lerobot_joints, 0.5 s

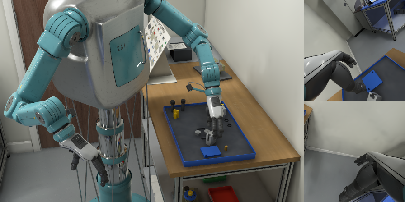R joints -22 29 46 124 53 -83 -15, 287 -482 1093, 0 0 -100, 100 0 0, 96, tips 15 -12 123, 21 106 124, 4 106 125. L joints 46 28 -72 89 43 -48 13, 464 56 983, 1 0 -100, -69 73 -1, 66, tips 15 -6 125, 24 -87 126, 6 -87 125. Torso joints 514. Base. Camera 910 -1150 1888, -44 73 -52, 86 51 -1
{"right_j1.pos": -22.3, "right_j2.pos": 28.9, "right_j3.pos": 45.9, "right_j4.pos": 123.6, "right_j5.pos": 52.9, "right_j6.pos": -83.0, "right_j7.pos": -14.9, "right_grip.pos": 100, "right_thumb_x.pos": 15.0, "right_thumb_y.pos": -12.0, "right_thumb_z.pos": 123.1, "right_index_x.pos": 21.2, "right_index_y.pos": 105.6, "right_index_z.pos": 124.3, "right_middle_x.pos": 4.0, "right_middle_y.pos": 106.3, "right_middle_z.pos": 125.3, "left_j1.pos": 46.3, "left_j2.pos": 28.2, "left_j3.pos": -71.6, "left_j4.pos": 89.1, "left_j5.pos": 43.0, "left_j6.pos": -47.6, "left_j7.pos": 13.3, "left_grip.pos": 68, "left_thumb_x.pos": 15.1, "left_thumb_y.pos": -6.5, "left_thumb_z.pos": 124.6, "left_index_x.pos": 24.2, "left_index_y.pos": -87.0, "left_index_z.pos": 125.6, "left_middle_x.pos": 6.5, "left_middle_y.pos": -87.3, "left_middle_z.pos": 125.1, "t1.pos": 513.6, "forward.pos": 0.0, "left.pos": 0.0, "turn_left.pos": 0.0}

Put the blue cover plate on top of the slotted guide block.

{"right_j1.pos": -22.3, "right_j2.pos": 28.9, "right_j3.pos": 45.9, "right_j4.pos": 123.6, "right_j5.pos": 52.9, "right_j6.pos": -82.9, "right_j7.pos": -14.9, "right_grip.pos": 100, "right_thumb_x.pos": 15.0, "right_thumb_y.pos": -12.0, "right_thumb_z.pos": 123.1, "right_index_x.pos": 21.2, "right_index_y.pos": 105.6, "right_index_z.pos": 124.3, "right_middle_x.pos": 4.0, "right_middle_y.pos": 106.3, "right_middle_z.pos": 125.3, "left_j1.pos": 42.7, "left_j2.pos": 24.5, "left_j3.pos": -73.1, "left_j4.pos": 78.3, "left_j5.pos": 43.0, "left_j6.pos": -39.1, "left_j7.pos": 8.8, "left_grip.pos": 69, "left_thumb_x.pos": 14.9, "left_thumb_y.pos": -6.0, "left_thumb_z.pos": 124.6, "left_index_x.pos": 24.2, "left_index_y.pos": -87.2, "left_index_z.pos": 125.6, "left_middle_x.pos": 6.4, "left_middle_y.pos": -87.5, "left_middle_z.pos": 125.1, "t1.pos": 513.5, "forward.pos": 0.1, "left.pos": -0.1, "turn_left.pos": 0.0}
